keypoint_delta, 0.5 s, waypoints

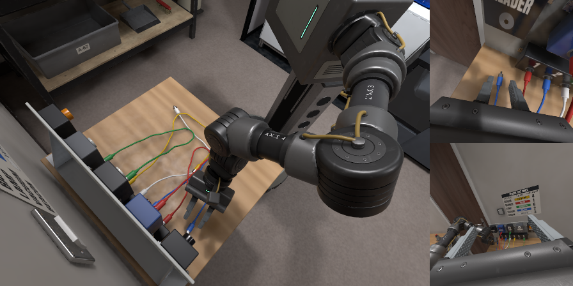R 23 155 673, -36 7 -93, -93 8 37, 110. L 37 640 133, -32 77 -55, -87 0 50, 34. Base. Camera 699, 12 86 49, 99 -14 0

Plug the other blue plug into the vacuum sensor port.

R500500499 L496533490502500499494500503 B501500500
